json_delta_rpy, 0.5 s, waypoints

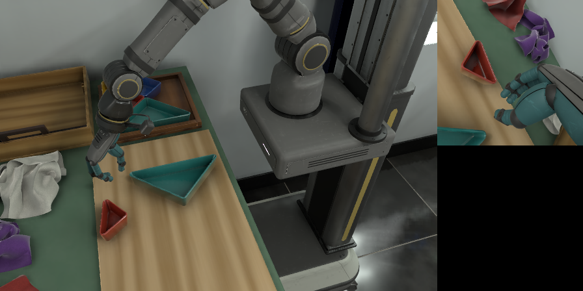R 536 114 871, -20 -8 -98, 93 30 -21, 18, tips 12 24 104, 20 54 105, 6 55 105. Base. Camera 473 723 1486, -20 -70 -69, -96 28 0

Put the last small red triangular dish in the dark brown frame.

{"arm": {"position": {"x": 41.3, "y": 76.4, "z": -17.6}, "rotation": {"roll": 1.7, "pitch": -2.7, "yaw": -26.2}, "thumb": {"thumb_x": 0.0, "thumb_y": -0.6, "thumb_z": -0.1}, "index": {"index_x": 0.0, "index_y": 0.8, "index_z": 0.1}, "middle": {"middle_x": 0.0, "middle_y": 0.1, "middle_z": 0.0}}, "base": {"forward": 0.1, "left": -0.1, "turn_left": 0.0}}
